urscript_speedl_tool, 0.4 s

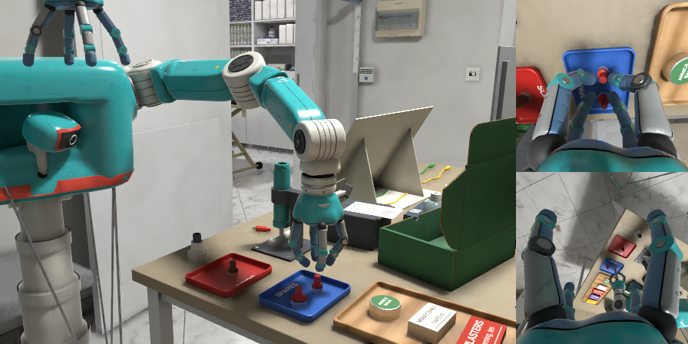R -281 0 769, 0 100 0, 84 0 54, 126, tips 0 -73 123, 72 0 123, 0 72 123, -72 0 123. L 104 346 782, 2 100 0, 100 -2 5, 26, tips 0 20 123, 20 0 123, 0 -20 124, -20 0 123. Camera 410, 0 23 97, 100 0 0

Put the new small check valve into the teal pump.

speedl(in_tool([0.000, 0.000, 0.000, 0.00, 0.00, 0.00]), a=5) # right
rq_move(0) # right
set_thumb([0.000, 0.000, 0.000]) # right
set_index([0.000, 0.000, 0.000]) # right
set_middle([0.000, 0.000, 0.000]) # right
set_ring([0.000, 0.000, 0.000]) # right
speedl(in_tool([-0.006, -0.003, 0.058, 0.00, 0.00, 0.00]), a=5) # left
rq_move(202) # left
set_thumb([0.000, 0.000, 0.000]) # left
set_index([0.000, 0.000, 0.000]) # left
set_middle([0.000, 0.000, 0.000]) # left
set_ring([0.000, 0.000, 0.000]) # left
